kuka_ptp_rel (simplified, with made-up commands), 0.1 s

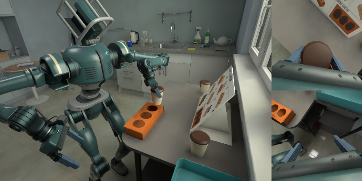R joints 61 93 -68 120 -73 53 -36, 398 -320 165, 32 47 -82, 83 -56 0, 110. L joints 68 54 -71 139 -118 115 122, 354 245 162, 27 31 -91, 73 -68 -2, 82. Torso joints 353. Base. Camera 837 -448 589, -63 64 -44, 73 68 -5

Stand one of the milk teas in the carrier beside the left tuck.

R: PTP_REL {A1 0.08, A2 0.02, A3 0.08, A4 0.02, A5 0.05, A6 0.13, A7 0.05}
L: PTP_REL {A1 3.74, A2 -1.79, A3 -3.89, A4 -0.75, A5 2.90, A6 -0.24, A7 6.46}
L: GRIP(77.9)
SET_torso({t1 -0.8})
